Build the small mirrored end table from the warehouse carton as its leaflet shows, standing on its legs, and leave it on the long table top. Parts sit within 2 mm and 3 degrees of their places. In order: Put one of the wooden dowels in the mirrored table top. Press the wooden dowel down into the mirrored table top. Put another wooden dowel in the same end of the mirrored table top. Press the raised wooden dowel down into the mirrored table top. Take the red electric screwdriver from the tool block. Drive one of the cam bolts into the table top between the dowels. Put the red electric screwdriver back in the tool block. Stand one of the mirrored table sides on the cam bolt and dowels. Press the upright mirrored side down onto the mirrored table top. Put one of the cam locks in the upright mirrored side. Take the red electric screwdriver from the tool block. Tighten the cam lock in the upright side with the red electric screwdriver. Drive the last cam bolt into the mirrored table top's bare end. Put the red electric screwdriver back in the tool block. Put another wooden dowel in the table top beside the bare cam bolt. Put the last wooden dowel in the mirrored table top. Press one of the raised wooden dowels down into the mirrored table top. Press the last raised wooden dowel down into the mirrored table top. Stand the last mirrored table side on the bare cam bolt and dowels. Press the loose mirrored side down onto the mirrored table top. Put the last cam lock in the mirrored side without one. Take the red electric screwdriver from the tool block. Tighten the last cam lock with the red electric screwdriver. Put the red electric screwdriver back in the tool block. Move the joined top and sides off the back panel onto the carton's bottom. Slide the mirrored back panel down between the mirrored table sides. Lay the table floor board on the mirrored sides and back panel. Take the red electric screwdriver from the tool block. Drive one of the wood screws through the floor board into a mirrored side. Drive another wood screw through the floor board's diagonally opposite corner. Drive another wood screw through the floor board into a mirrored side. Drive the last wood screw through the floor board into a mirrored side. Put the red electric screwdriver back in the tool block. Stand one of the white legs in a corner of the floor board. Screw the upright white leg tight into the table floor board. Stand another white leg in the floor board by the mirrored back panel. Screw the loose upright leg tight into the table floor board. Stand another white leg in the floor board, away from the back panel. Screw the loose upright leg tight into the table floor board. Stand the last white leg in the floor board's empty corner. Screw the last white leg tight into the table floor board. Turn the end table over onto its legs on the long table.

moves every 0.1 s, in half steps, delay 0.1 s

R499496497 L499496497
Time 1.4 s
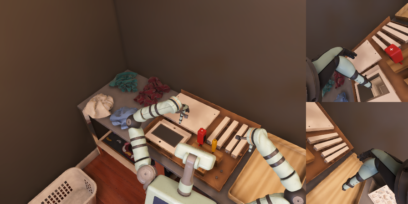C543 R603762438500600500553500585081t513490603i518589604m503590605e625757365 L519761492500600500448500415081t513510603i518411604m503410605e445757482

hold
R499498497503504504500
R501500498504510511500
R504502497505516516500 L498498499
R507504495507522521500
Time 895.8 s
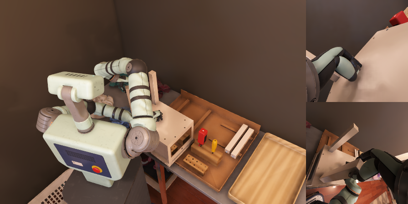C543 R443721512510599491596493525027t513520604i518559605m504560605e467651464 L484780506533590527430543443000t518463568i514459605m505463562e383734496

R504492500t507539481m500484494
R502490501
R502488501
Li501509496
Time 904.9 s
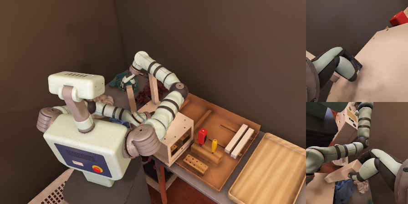C543 R444719511500600501403500477028t513518604i517559605m504558605e511688465 L485780506533591527430543443000t518463568i514461604m505463562e383733496

hold
Li498503499
Li500506498
R500498500498522499500 Li498503499
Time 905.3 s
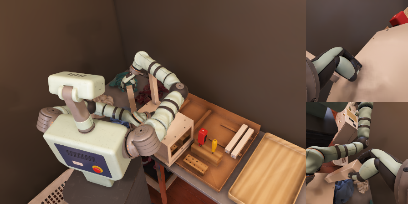C543 R444719511500600501403500477028t513518604i518559605m504558605e511688465 L485780506533590527430543443000t518463568i514460604m505463562e383733496

R502498501498564499500 Li500506497
R502498501500594500500 Li500507497
R503498499502602501500
R503500499502604501500 Li499506498
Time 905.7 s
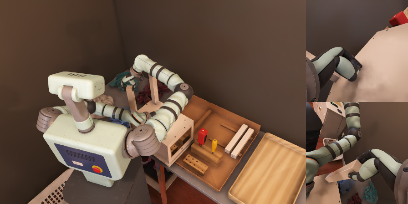C543 R444719511501600500402501519028t513518604i518559605m504559605e518686460 L485780506533590527430543443000t518463568i514460604m505463562e383733496

R500498500501604503500 Li500506498
R499498502501602503500
R499498502500602500500e467430504
R499498502500604500500
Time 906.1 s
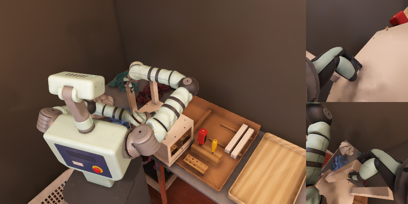C543 R444719511500600500444500583028t513518604i518559605m504559605e521671455 L485780506533591527430542443000t518463567i515461604m505463562e383734496

R499498502501604498500
R501498503501604498500
R501498503501604498500
R502498501501604498500
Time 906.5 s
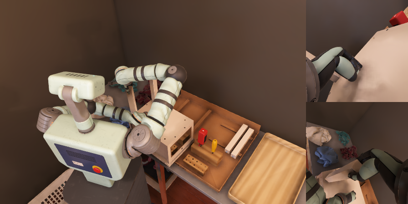C543 R444719511499600499518501598028t513518604i518559605m504559605e506656458 L485780506533591527430542443000t518463567i515461604m505463562e383734496

R502498501499604497500
R501498503499604497500
R500498500500604496500
R500498500501580498500e401484493
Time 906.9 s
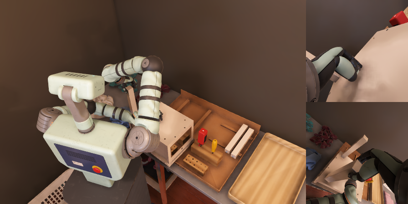C543 R444719511499600500583501556028t513518604i518559605m504559605e481645460 L485780506533591527430542443000t518463567i515461604m505463562e383734496

R499498502501538498500 Li499505498
hold
Li499505498
Li499503498
